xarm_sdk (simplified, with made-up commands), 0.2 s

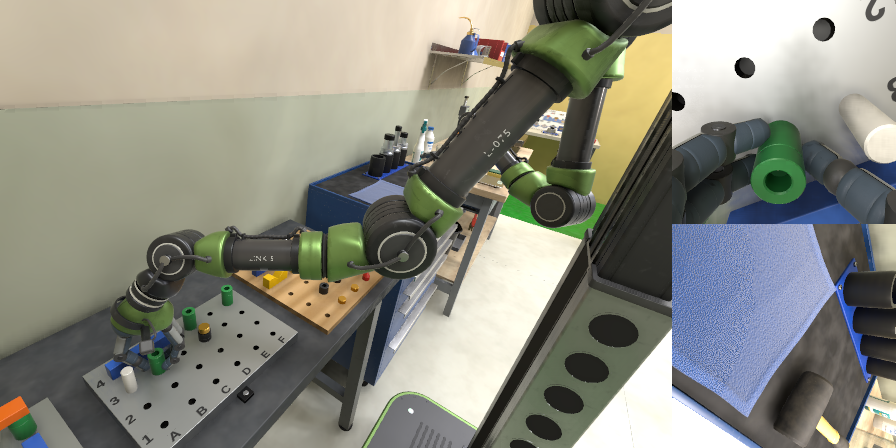R 382 -394 1094, 65 -37 -67, 58 -33 74, 126, tips 0 -75 146, 12 74 147, -12 74 147. L 533 549 903, -1 -2 -100, 50 86 -2, 17, tips 0 17 146, 12 -16 147, -12 -18 147. Base. Camera 80 728 1439, 45 -76 -47, -82 -56 11
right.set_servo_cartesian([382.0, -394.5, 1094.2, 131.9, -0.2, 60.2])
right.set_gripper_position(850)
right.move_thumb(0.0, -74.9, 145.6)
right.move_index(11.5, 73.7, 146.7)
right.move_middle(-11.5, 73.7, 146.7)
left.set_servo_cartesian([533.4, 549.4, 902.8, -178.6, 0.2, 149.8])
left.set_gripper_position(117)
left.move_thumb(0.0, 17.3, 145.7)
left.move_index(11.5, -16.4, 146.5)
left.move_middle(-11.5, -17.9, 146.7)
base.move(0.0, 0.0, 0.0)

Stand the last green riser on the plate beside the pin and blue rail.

right.set_servo_cartesian([382.3, -394.2, 1094.2, 131.9, -0.2, 60.2])
right.move_thumb(0.0, -74.8, 145.6)
right.move_index(11.5, 73.6, 146.8)
right.move_middle(-11.5, 73.6, 146.8)
left.set_servo_cartesian([533.4, 549.7, 904.7, -178.6, 0.2, 149.8])
left.set_gripper_position(137)
left.move_thumb(0.0, 19.3, 145.7)
left.move_index(11.5, -18.4, 146.5)
left.move_middle(-11.5, -19.9, 146.7)
base.move(0.2, 0.0, 0.0)
